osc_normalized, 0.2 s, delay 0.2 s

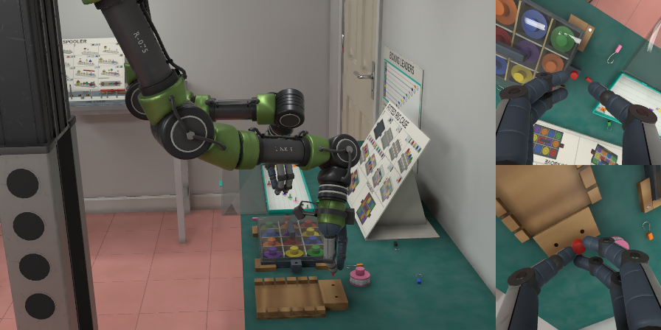R 509 -113 77, 7 8 -99, 37 92 10, 2, tips 0 -12 144, 12 13 147, -12 1 144. L 417 251 122, 0 0 -100, -36 93 0, 23, tips 0 21 145, 12 -20 147, -12 -20 146. Base. Camera 302 -1356 721, 2 95 -32, 100 -3 -3

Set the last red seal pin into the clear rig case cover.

[-0.030, 0.126, 0.034, 0.084, -0.040, -0.344, 1.00, 0.000, 0.000, 0.000, 0.000, 0.000, 0.000, 0.000, 0.000, 0.000, 0.000, 0.000, 0.000, 0.000, 0.000, 0.000, 0.63, 0.000, 0.000, 0.000, 0.000, 0.000, 0.000, 0.000, 0.000, 0.000, 0.000, 0.000, 0.000]
